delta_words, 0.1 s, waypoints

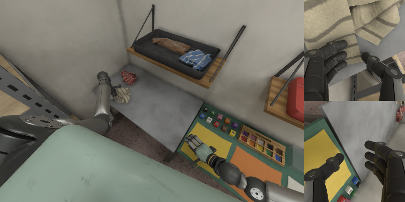R 221 669 175, -36 65 67, -39 -76 52, 40, tips 0 -30 145, 23 28 147, 0 28 147, -23 28 146. L -329 745 568, 0 100 2, 22 2 -97, 27, tips 0 23 144, 23 -22 146, 0 -22 146, -23 -22 146. Base. Head 23 54. Camera 767, 0 81 58, 100 0 0

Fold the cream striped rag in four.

R right 1 tipleft 1 open 1t500500500i500500500m500500500r500500500 L left 1 down 4 tipaway 0 open 1t500501500i500500500m500499500r500501500 B500500500 E499500
